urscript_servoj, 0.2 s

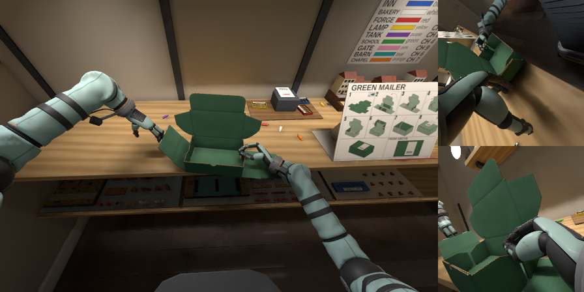R joints 19 24 -9 93 117 -43 1, 526 -110 915, 6 98 -21, 94 1 34, 0, tips 15 44 99, 19 47 105, 4 41 101. L joints 73 56 -52 73 132 -96 -43, 578 232 965, 16 15 -98, 13 98 17, 70, tips 12 2 105, 18 -80 105, 3 -80 105. Torso joints 237. Base. Head -3 39. Camera 145 -4 1363, 69 -4 -73, -5 -100 1
servoj([0.3387, 0.4130, -0.1545, 1.6227, 2.0444, -0.7583, 0.0193]) # right
rq_move(255) # right
set_thumb([0.015, 0.044, 0.099]) # right
set_index([0.019, 0.047, 0.105]) # right
set_middle([0.004, 0.041, 0.101]) # right
servoj([1.2825, 0.9692, -0.9056, 1.2665, 2.3018, -1.6810, -0.7444]) # left
rq_move(35) # left
set_thumb([0.012, 0.002, 0.105]) # left
set_index([0.018, -0.080, 0.105]) # left
set_middle([0.003, -0.080, 0.105]) # left
set_torso([0.237])
set_base([0.000, 0.000, 0.0000])
set_head([-0.0517, 0.6794])

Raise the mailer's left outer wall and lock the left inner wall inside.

servoj([0.3427, 0.4106, -0.1548, 1.6051, 2.0532, -0.7645, 0.0209]) # right
set_thumb([0.016, 0.060, 0.090]) # right
set_index([0.016, 0.028, 0.095]) # right
set_middle([0.004, 0.038, 0.100]) # right
servoj([1.2848, 0.9661, -0.9064, 1.2608, 2.3023, -1.6830, -0.7454]) # left
rq_move(34) # left
set_middle([0.003, -0.081, 0.105]) # left
